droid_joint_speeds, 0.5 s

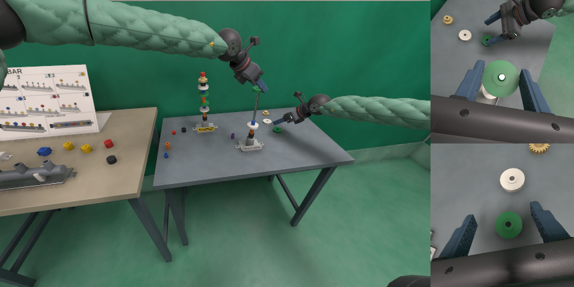R joints 107 74 -120 103 -90 30 1, 831 -496 74, 63 33 -71, 46 -89 0, 76. L joints 115 12 -105 96 -68 33 2, 737 -301 304, 16 -69 -71, -97 -22 0, 49. Torso joints 515. Camera 145 -21 545, 76 -13 -64, -18 -98 0

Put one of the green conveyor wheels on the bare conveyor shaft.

[0.00, 0.00, 0.00, 0.00, 0.00, 0.00, 0.00, 0.31, -0.12, -0.06, -0.23, 0.05, -0.23, -0.27, 0.13, 0.68, 0.002]
